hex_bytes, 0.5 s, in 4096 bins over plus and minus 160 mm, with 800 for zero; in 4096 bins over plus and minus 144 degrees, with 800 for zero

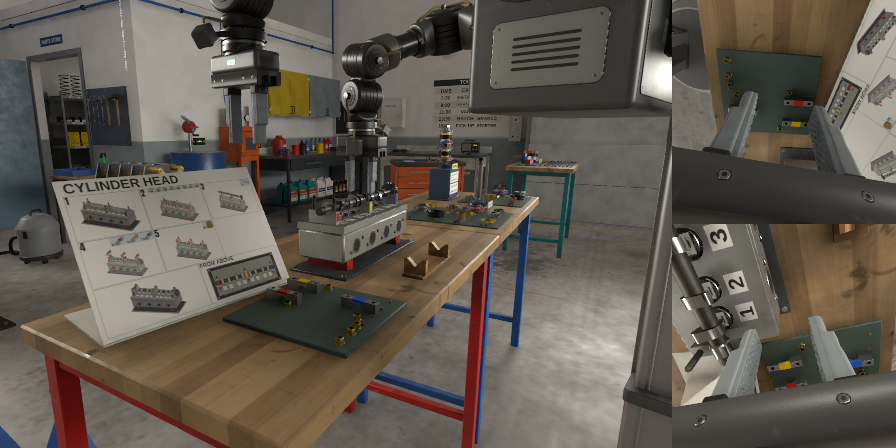R 59 133 1041, 0 100 0, 85 1 -52, 44. L -139 9 698, 0 100 0, -76 0 65, 48. Base. Camera 343, 0 21 98, 100 0 0

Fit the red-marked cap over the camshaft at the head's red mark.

7FC8007FD8008008009A28047FF80080080080091480080082C
